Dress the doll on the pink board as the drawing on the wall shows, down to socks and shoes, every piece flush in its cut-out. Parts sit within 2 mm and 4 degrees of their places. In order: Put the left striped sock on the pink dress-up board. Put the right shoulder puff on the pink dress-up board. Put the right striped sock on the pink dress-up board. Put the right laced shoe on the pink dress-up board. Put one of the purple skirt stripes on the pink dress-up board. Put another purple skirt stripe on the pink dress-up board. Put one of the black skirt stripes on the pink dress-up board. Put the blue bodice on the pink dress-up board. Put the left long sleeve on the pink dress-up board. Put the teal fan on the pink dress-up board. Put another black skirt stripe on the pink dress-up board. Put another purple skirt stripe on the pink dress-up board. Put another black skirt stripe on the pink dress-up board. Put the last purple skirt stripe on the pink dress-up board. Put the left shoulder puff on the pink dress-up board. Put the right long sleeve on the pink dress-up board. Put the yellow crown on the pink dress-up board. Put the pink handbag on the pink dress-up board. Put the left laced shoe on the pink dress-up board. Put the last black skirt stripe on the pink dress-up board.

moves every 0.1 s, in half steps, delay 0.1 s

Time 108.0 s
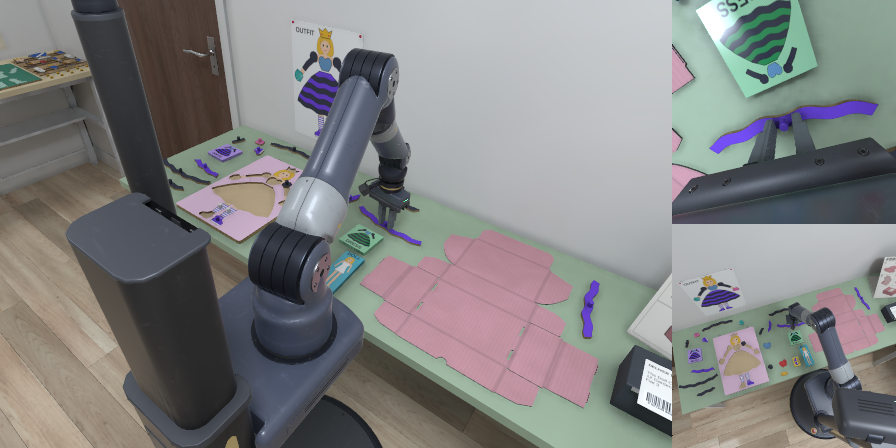C537 R545685496499600499432501573023e521561448

hold
hold
hold
hold
R501476498
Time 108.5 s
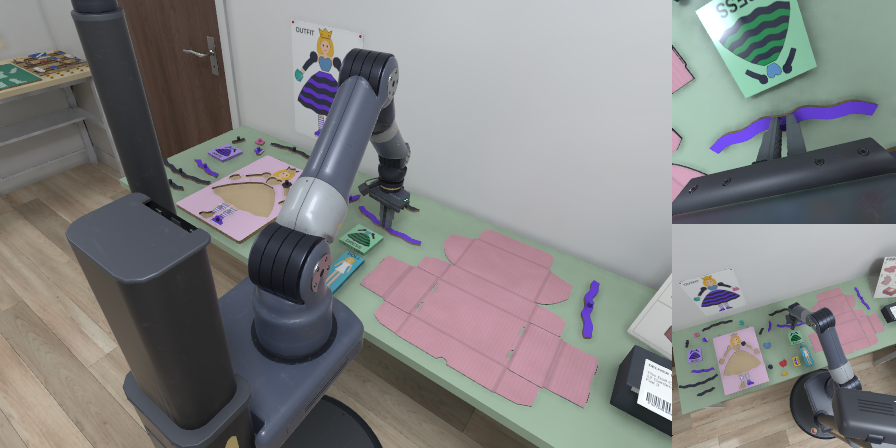C537 R545685496499600498432501573010e520561448

R497452498
R476444503500498500500
R450448509
R424458515500496500500
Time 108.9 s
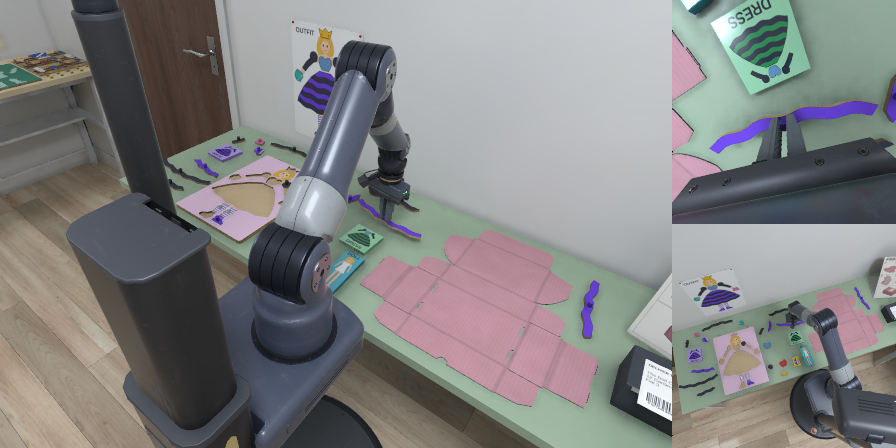C537 R541676497500600499432501573010e516554445

R406472520
R399488523500496500500
R395496522502496501500
R393498521502496501500
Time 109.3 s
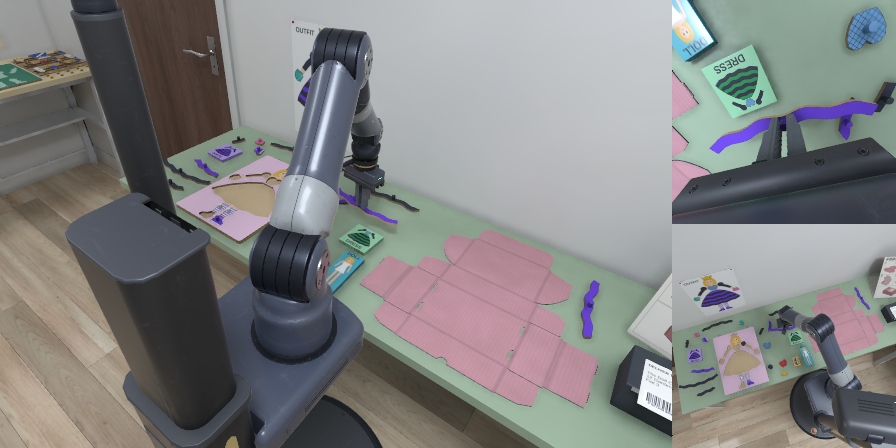C537 R521671502500600499429501571010e503551446

R396498520502494501500
R396498523
R395498522499496502500
R395498522499494502500
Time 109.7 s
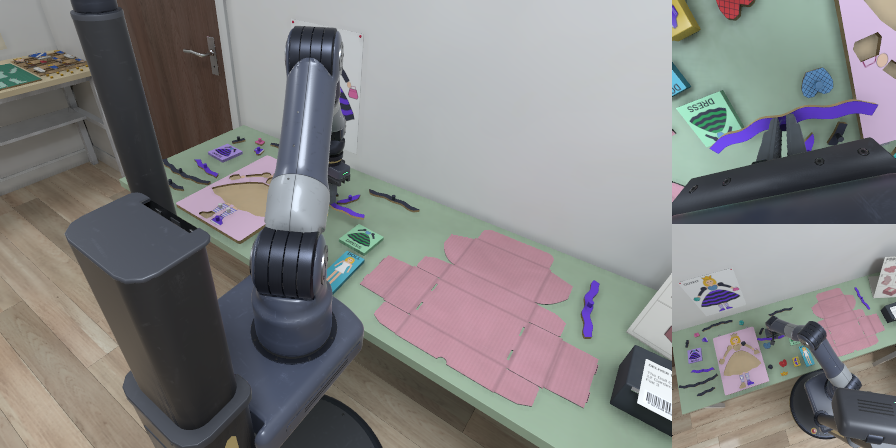C537 R498671507500600499427501569010e491552448

R395498522
R396498523502496501500
R398498522502494501500
R395498522
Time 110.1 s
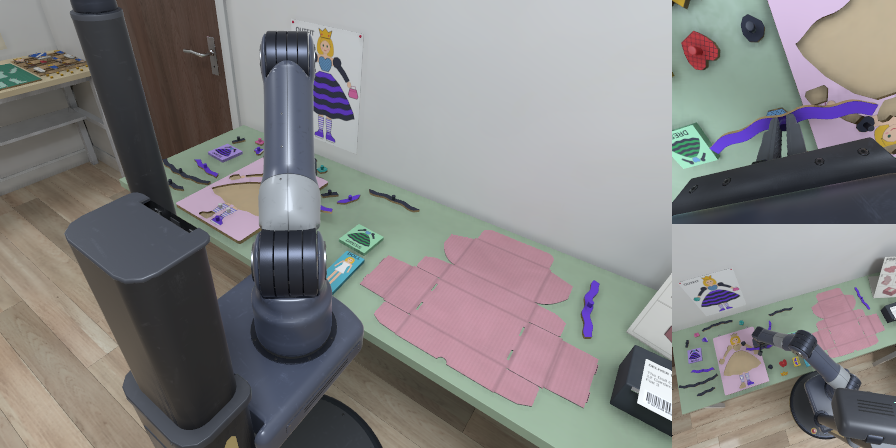C537 R475671513500600499425501566010e479556451

R396498520500496500500
R398500522500496500500
R399500523502496501500
R409506520502496501500
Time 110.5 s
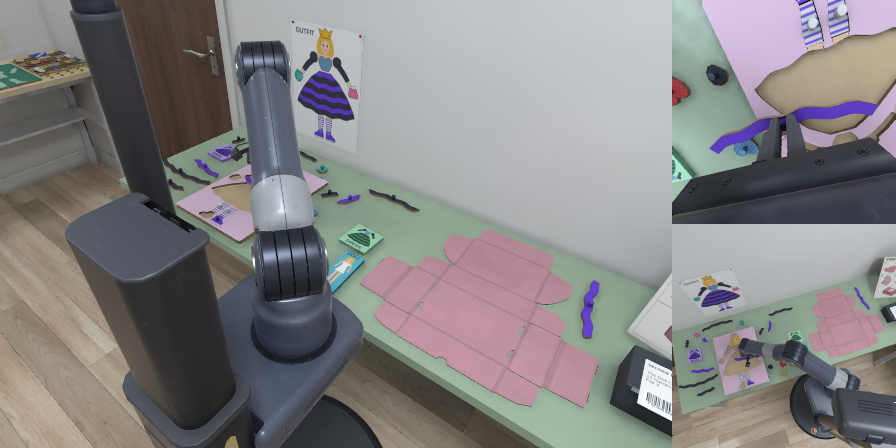C537 R452671518501600499423501563010e467562454

R418512516499496502500
R432524514499496502500
R452532510
R475536505502498501500
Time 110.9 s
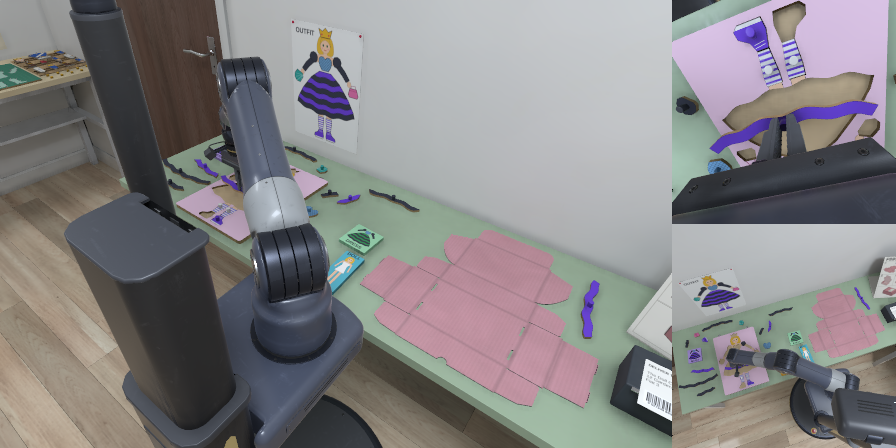C537 R435675522500600498421501561010e459571457

R493534500
R503520499
hold
R501498498
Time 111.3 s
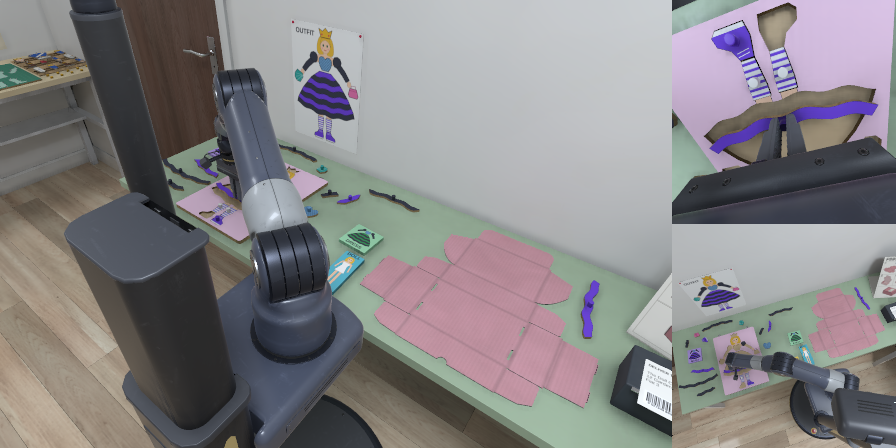C537 R433681523500600499421501561010e458574458

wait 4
R499500497
R499502497
R501504498
R501506498
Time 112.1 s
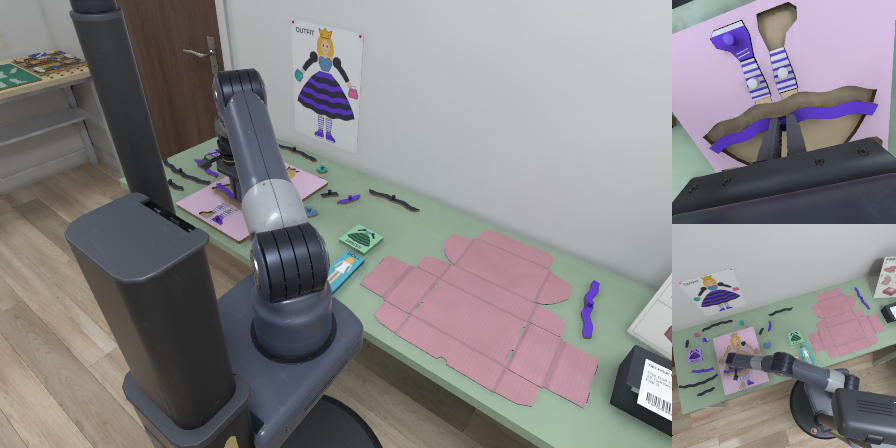C537 R433682523500600499421501561010e458574458

R501508498
R501508498
R501504498
hold
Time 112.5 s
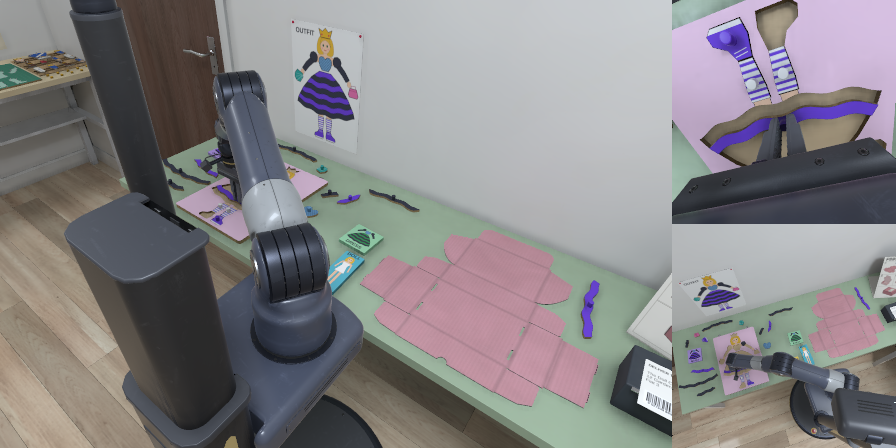C537 R433684523500600499421501561010e458576459

hold
R501500498500500500514
hold
hold
R501498498500500500500
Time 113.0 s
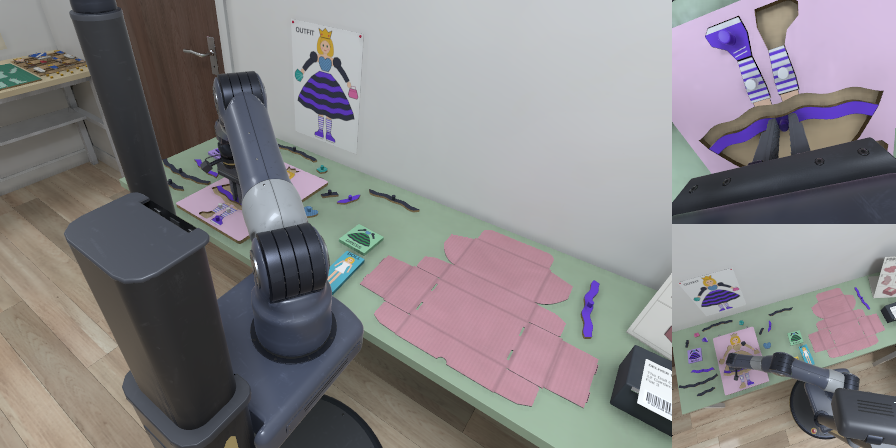C537 R433684523500600499421501561024e458576459

hold
hold
hold
R502474497
R509450494500502500500
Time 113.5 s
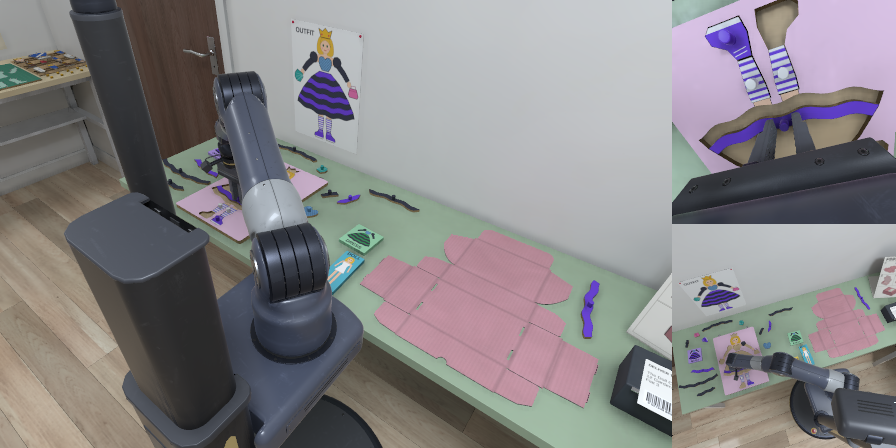C537 R433682523500600499421501561024e458575458

R529440486498506499500
R550446476498510499500
R573454468499514497500
R591464460498516496500
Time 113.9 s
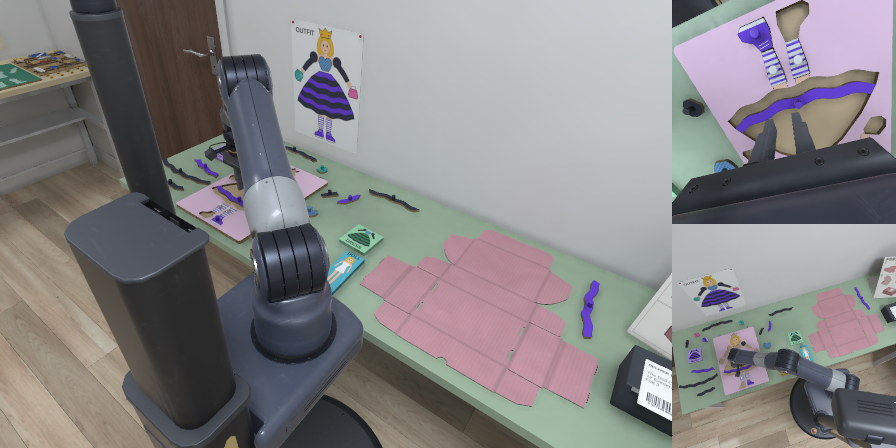C537 R444671518501600498425502566024e464563453

R597478455498516496500
R601488456498518496500
R601494456498520496500
R602498454499520494500
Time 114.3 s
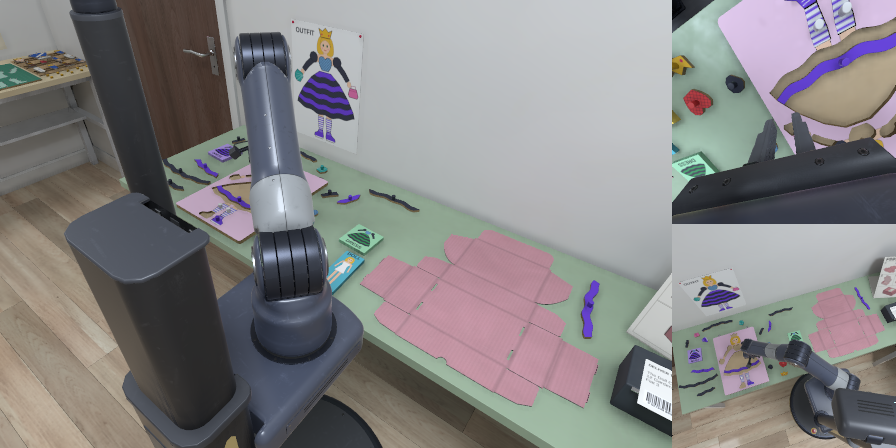C537 R465668509503600496435505576024e475553448

R603498452499518494500
R602498454499518494500
R603500457499518494500
R601500456499518494500
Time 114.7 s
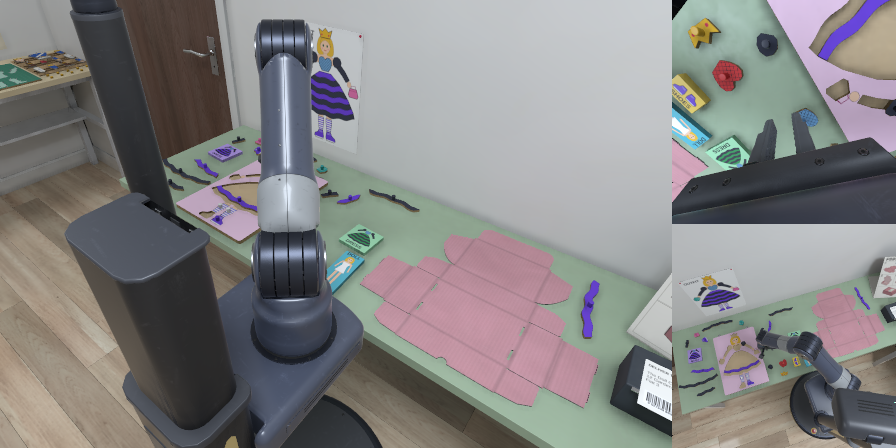C537 R487668499506600495446508584024e485547443

R602498454499518494500
R601498456499520494500
R601498456499520494500
R601498456499518494500
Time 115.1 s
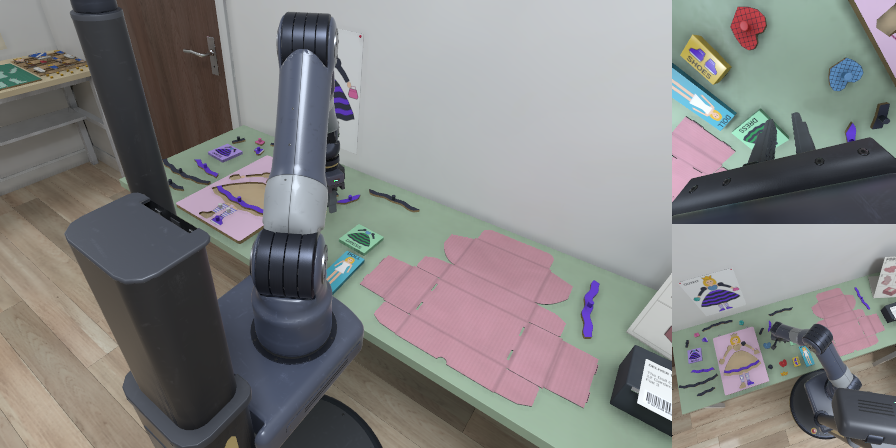C537 R510668489509599493460510591024e496544439

R600500455499518494500
R602500454499518494500
R601498456499518494500
R602498454500518493500
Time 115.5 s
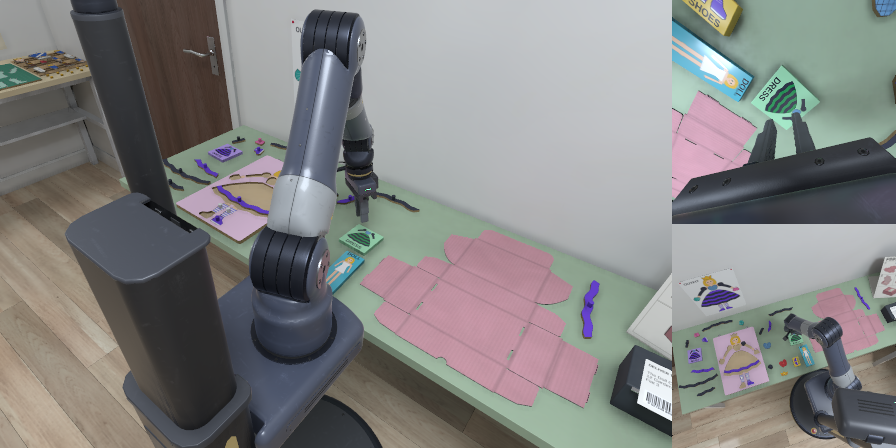C537 R532668479511599491473512596024e507543435

R601498453502518494500
R601498456502518494500
R601498456499518494500
R600500455499518494500
